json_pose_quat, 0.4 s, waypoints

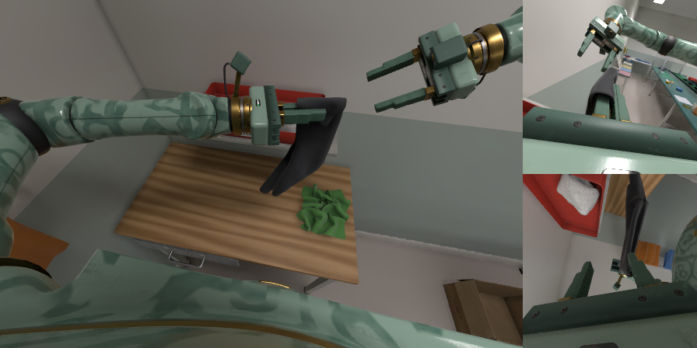R 480 -134 1340, -4 84 -53, -88 -29 -39, 58. L 405 -25 1329, 25 -97 0, -97 -25 1, 4. Base. Head 11 54. Camera 92 14 1556, 57 12 -81, 20 -98 0
{"right": {"position": [0.480, -0.134, 1.340], "rotation": [0.406, -0.759, 0.436, 0.262], "gripper": 0.058}, "left": {"position": [0.405, -0.025, 1.329], "rotation": [0.435, 0.563, -0.429, 0.557], "gripper": 0.004}, "base": [0.000, 0.000, 0.000], "head": [0.199, 0.949]}

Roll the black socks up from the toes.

{"right": {"position": [0.478, -0.143, 1.332], "rotation": [0.327, -0.787, 0.495, 0.172], "gripper": 0.067}, "left": {"position": [0.405, -0.025, 1.328], "gripper": 0.006}}
